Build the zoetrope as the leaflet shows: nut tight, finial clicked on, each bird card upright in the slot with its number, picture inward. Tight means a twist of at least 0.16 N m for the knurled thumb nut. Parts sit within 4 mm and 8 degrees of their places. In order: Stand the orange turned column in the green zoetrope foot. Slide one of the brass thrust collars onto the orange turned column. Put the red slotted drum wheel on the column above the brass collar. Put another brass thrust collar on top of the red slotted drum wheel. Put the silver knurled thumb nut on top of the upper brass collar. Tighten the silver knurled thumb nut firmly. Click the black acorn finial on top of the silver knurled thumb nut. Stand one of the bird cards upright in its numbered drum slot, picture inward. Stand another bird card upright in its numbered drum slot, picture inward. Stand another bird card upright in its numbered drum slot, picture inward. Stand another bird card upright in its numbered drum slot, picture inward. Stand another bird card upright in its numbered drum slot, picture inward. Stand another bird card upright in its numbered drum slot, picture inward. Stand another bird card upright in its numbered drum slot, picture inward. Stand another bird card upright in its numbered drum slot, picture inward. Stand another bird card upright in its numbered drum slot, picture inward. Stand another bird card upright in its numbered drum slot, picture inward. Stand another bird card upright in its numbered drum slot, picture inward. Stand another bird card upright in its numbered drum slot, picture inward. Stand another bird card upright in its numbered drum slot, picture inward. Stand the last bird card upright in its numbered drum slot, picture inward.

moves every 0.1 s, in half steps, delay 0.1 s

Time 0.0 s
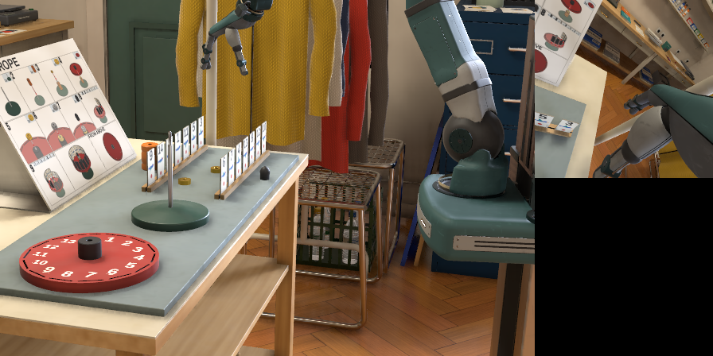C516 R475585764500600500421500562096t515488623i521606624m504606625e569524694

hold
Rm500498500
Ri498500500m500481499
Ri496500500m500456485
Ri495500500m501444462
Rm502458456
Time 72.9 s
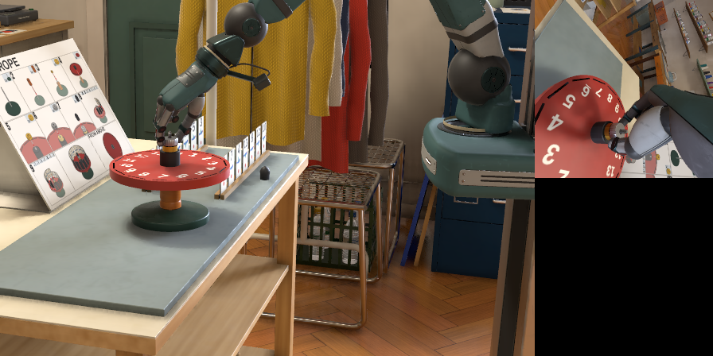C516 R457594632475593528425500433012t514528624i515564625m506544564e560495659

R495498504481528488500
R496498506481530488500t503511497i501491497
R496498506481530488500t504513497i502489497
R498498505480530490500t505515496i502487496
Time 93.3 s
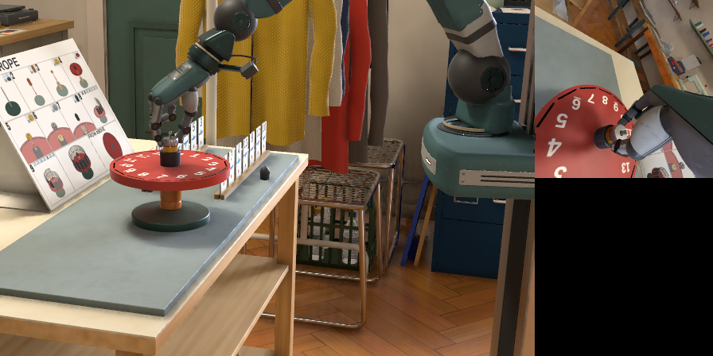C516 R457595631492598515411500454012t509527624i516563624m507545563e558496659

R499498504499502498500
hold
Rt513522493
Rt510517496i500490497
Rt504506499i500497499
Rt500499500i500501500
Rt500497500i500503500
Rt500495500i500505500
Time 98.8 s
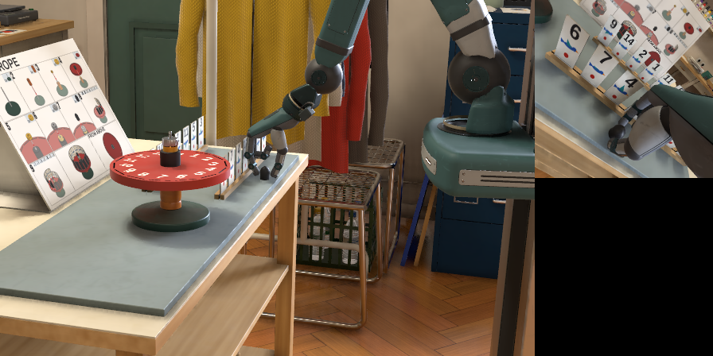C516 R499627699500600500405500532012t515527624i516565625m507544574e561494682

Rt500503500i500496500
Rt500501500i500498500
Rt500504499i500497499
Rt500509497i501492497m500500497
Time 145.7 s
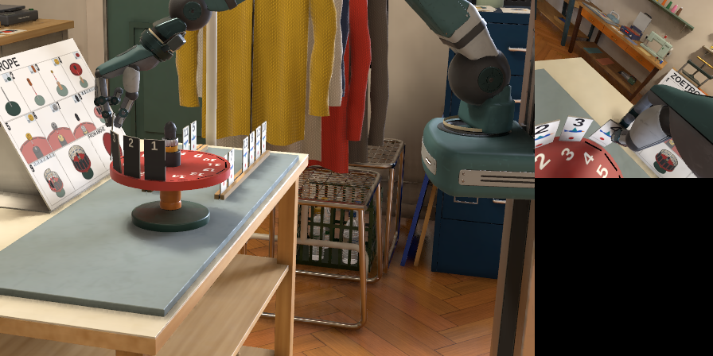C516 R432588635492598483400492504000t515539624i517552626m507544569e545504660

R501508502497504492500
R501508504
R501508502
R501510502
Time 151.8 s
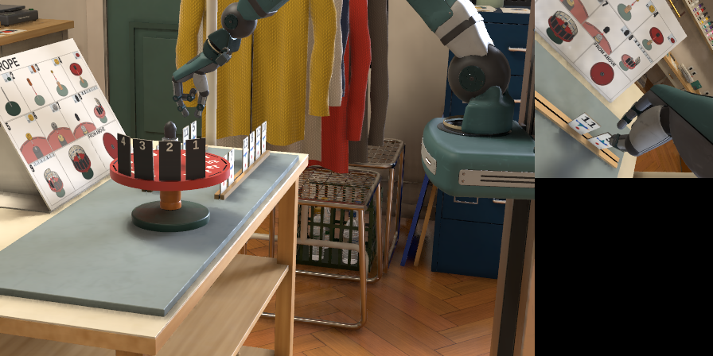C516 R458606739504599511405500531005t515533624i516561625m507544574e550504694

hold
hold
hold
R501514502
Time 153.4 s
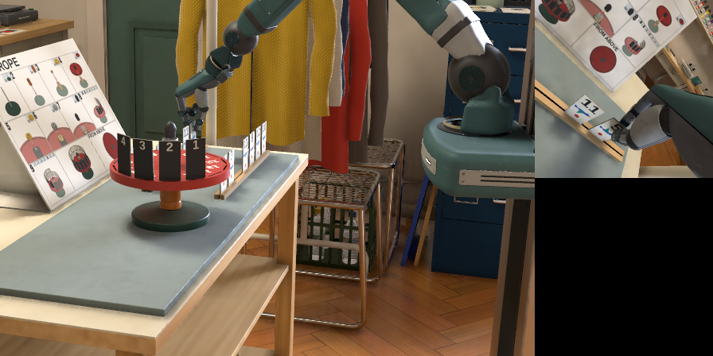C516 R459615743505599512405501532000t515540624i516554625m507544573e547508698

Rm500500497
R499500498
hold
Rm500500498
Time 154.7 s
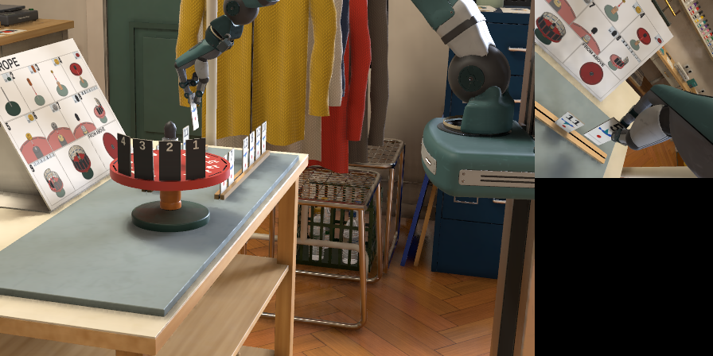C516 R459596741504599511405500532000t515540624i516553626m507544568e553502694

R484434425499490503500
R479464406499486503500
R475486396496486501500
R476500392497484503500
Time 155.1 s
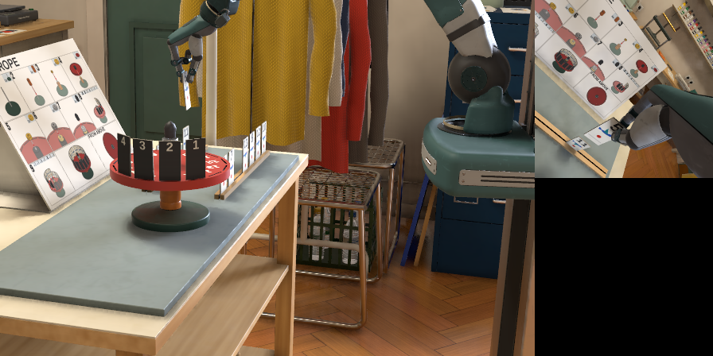C516 R456584726501599511403499524000t515540624i516553626m507544568e558497687

R475502388497484503500
R476502387497484503500
R475502388496484501500
R475502388497484503500
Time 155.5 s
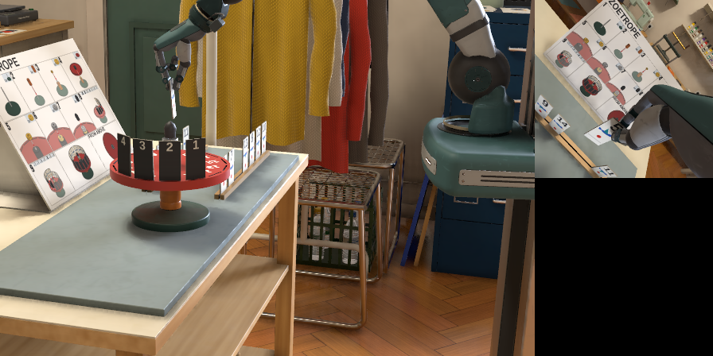C516 R450584704498600509401497513000t515540624i516553626m507544568e558495681

R475502388497484503500
R476502387497484503500
R476502387496484501500
R476502387494484502500
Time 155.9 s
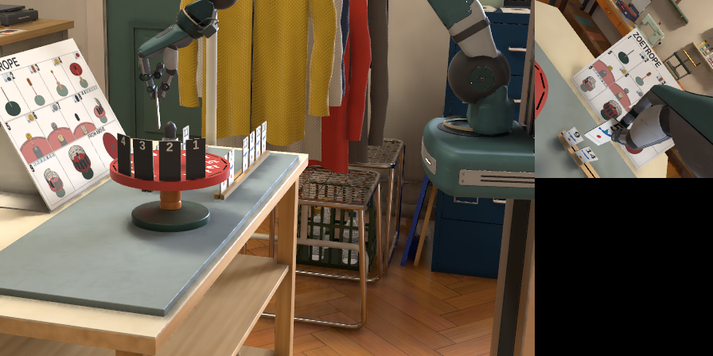C516 R444585679495600506400495500000t515540624i516553626m507544568e555496673

R476502387495484504500
R476504387495484504500
R476506387494486502500
R476506387494486502500
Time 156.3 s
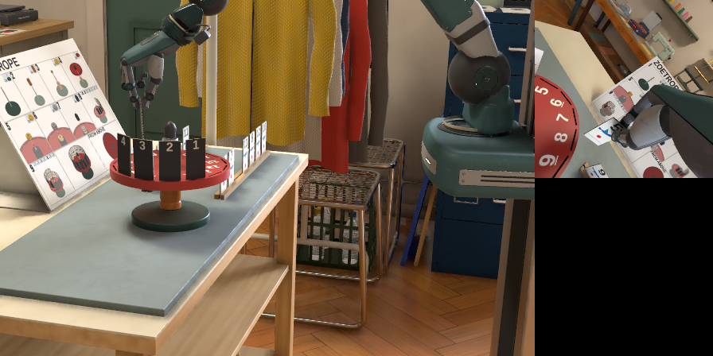C516 R439586657493600503401494490000t515540624i516553626m507544568e551499667

R477506389496486501500
R478506391496486501500
R479508399496488501500
R485506423497492503500
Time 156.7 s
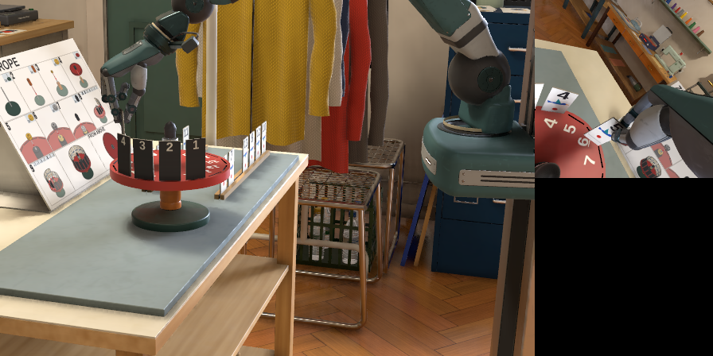C516 R434587635493600500402493480000t515540624i516553626m507544568e546504660

R490502448497494503500
R497498474
hold
hold
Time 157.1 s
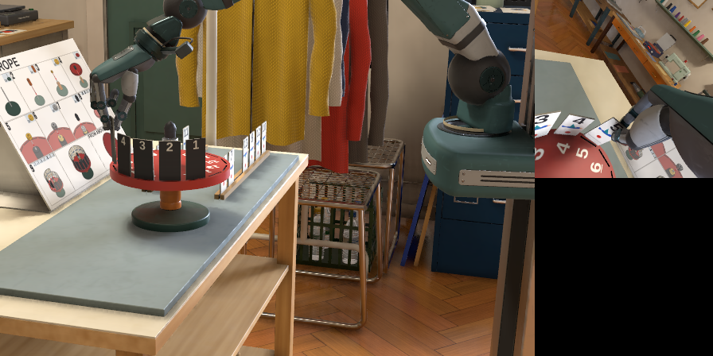C516 R432587628491600498403491478000t515540624i516553626m507544568e544505657

R500500500
R500502500
R503506501499500503500
R505512502
R503512503499500503500
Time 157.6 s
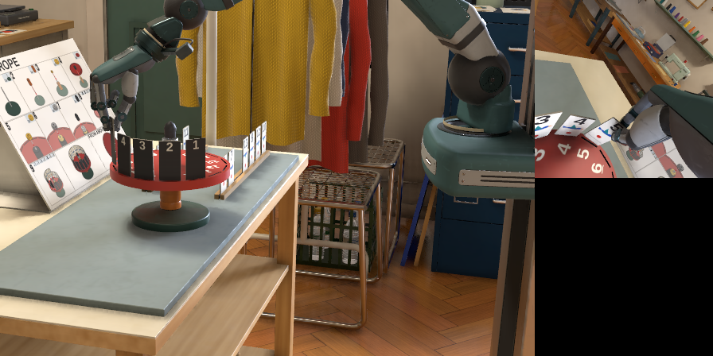C516 R433588628491600498403491478000t515540624i516553626m507544568e545505657

R501512502
R500510500
R500508500
R498506501
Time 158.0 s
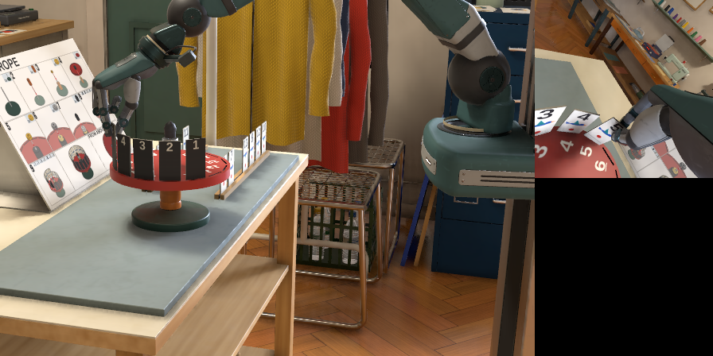C516 R433590628490599498403489478000t515540624i516553626m507544568e544505657

hold
R501500502
hold
hold
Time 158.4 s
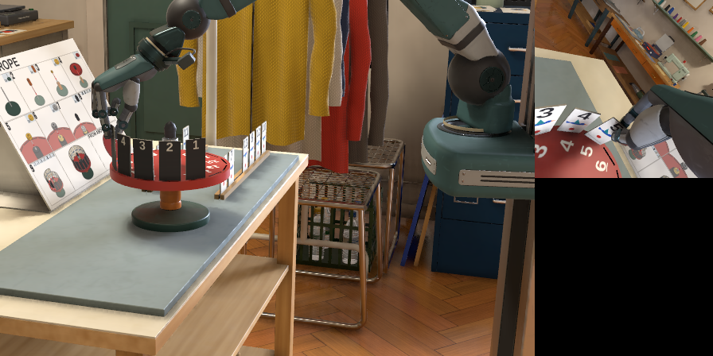C516 R433591628490599498403489478000t515540624i516553626m507544568e544506657

R499500498499500498500
R499502496500500494500
R495506493502500489500
R495506491503500486500
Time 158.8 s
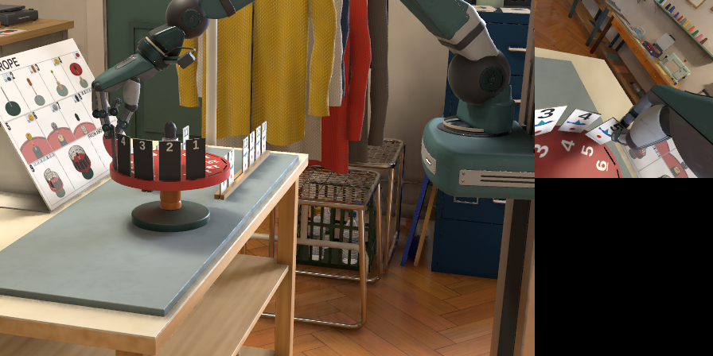C516 R433591628492600498403492478000t515540624i516553626m507544568e543507657

R497504492502500489500
R499504496501500491500t501504499i501496499
R499502498t500501500i500499500
Rt500499500i500501500
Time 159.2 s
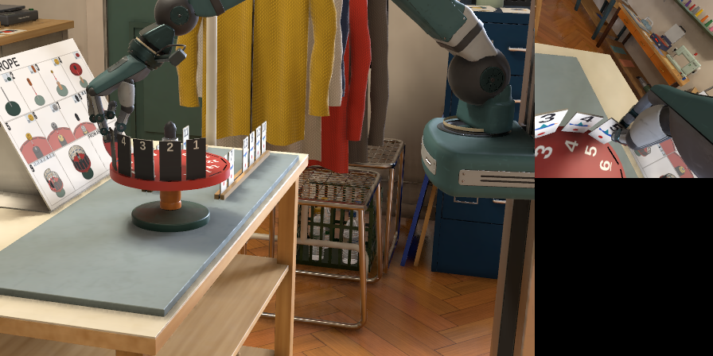C516 R433592627500600499402499478000t515540624i517553626m507544568e541509656

Rt500497500i499503500
Rt500495500i499506500
Rt500493499i499511499m500500503
Rt500494499i499512499m500500504
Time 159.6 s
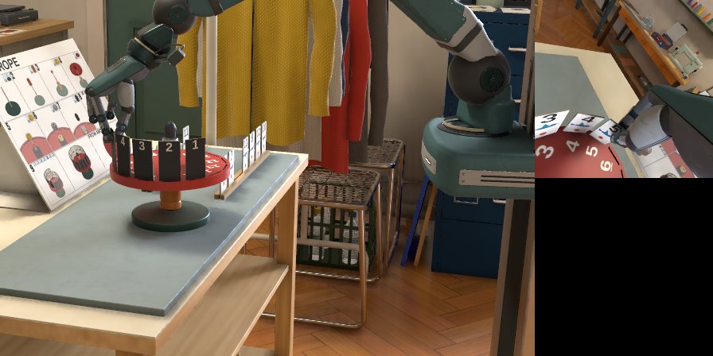C516 R432592627500600499402500478000t515536625i516553626m507544568e540509656

Rt500498500i499506499m500500505
Ri500501500m500500502
Ri500498500m499500502
hold
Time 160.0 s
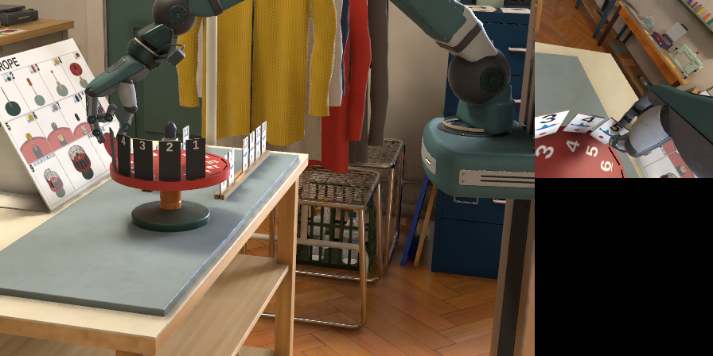C516 R432592627500600499402500478006t515532625i515562626m507544573e540509656

hold
R500484500
R503468503
R516450514498504501500
R530444530496508499500
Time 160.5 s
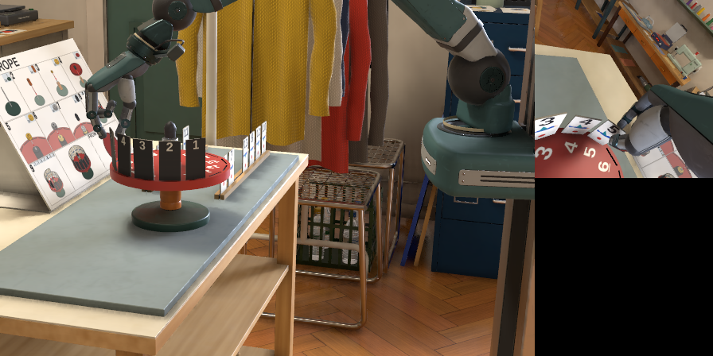C516 R433589627500600499402500478005t515533625i516561625m506544574e541508656

R552460551493516498500
R569484567491520499500
R578496576491524499500
R579500578491524499500
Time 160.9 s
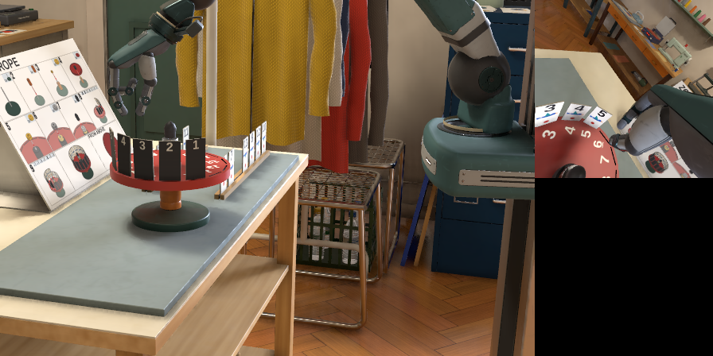C516 R444582638499600494400499490005t515533625i516561625m506544574e556496662

R580502580491526499500
R580508580491526499500
R576524577491526499500
R570542570491526499500
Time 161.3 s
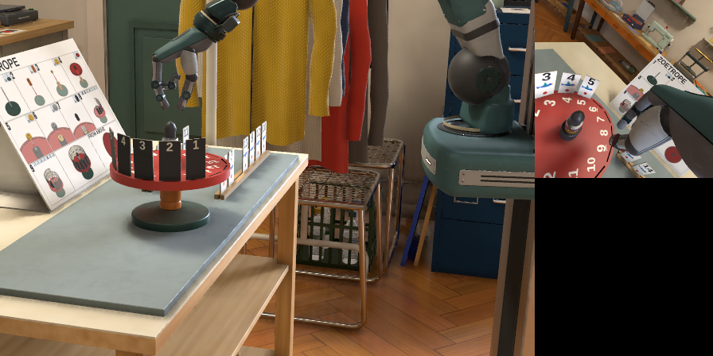C516 R459582651498599488400499506005t515533625i516561625m506544574e567490667

R558566562493522498500
R549582553495518498500
R542588546496516499500
R541580543496516499500
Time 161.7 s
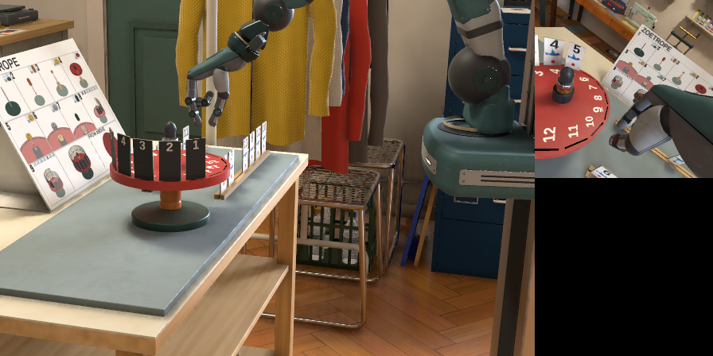C516 R472594663496598483402500522005t515533625i516561625m506544574e572489669

R534558536496514499500
R525534529498510501500
R514514516498506501500
hold
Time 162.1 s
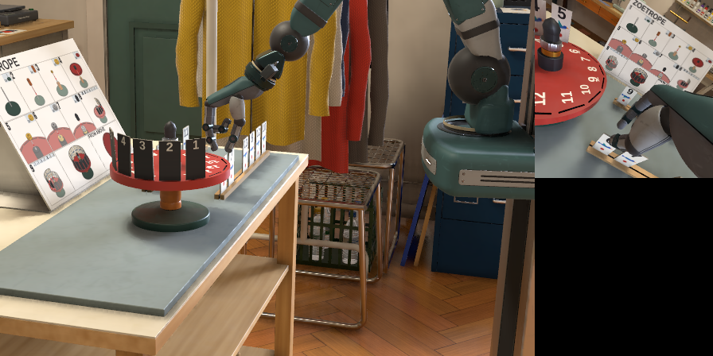C516 R479607670493598480405500532005t515533625i516561625m506544574e569490671

hold
R499498503
hold
hold
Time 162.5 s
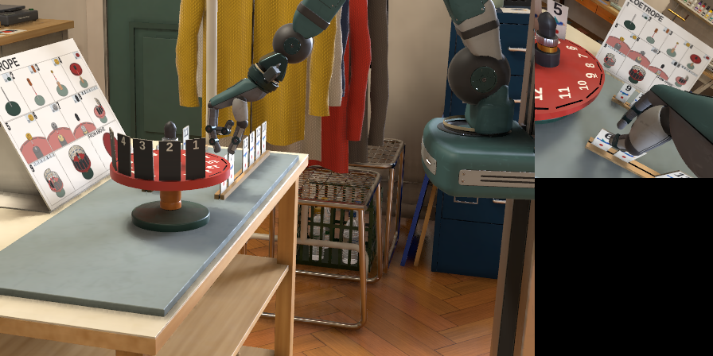C516 R480607670493598480406500533005t515533625i516561625m506544574e569490671

hold
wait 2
R499514503
R499528503
R498536501502498499500
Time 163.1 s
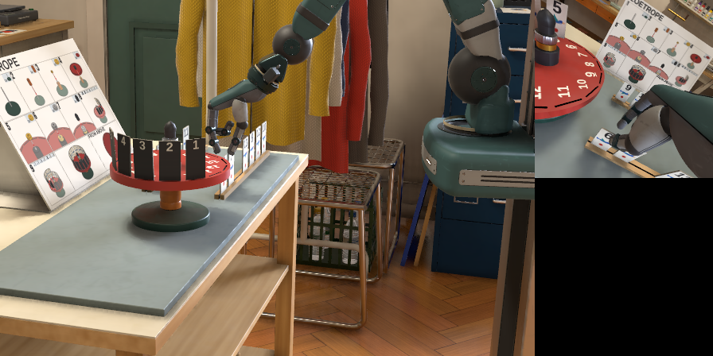C516 R479609671493598480406500533005t515533625i516561625m506544574e568490671

R500534500t500506500i500496500
R500524500
Rt500506500i500495500
R500502500t500505500i501495500
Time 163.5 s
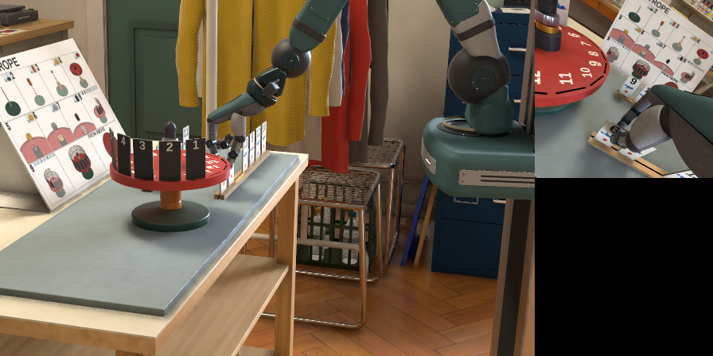C516 R479615671494598481405500532000t515537625i516558625m506544574e563492672

Rt500505500i501495500
Ri501495500
Rt500504498i500497498
Rt500505498i500496498m501500497
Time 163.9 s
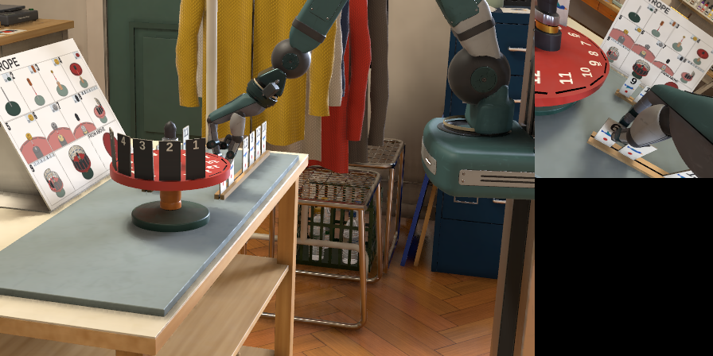C516 R479615671494598481405500532000t515540625i516555626m506544574e562493672

hold
Rt501504499m500500497
Rm500500497
R500492500
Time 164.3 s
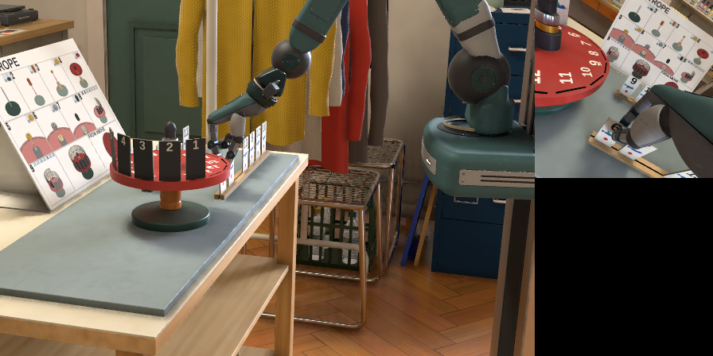C516 R479615671494598481405500532000t515541625i516555626m506544571e562493672

R500476500
R500450500
R500422500
R492402495
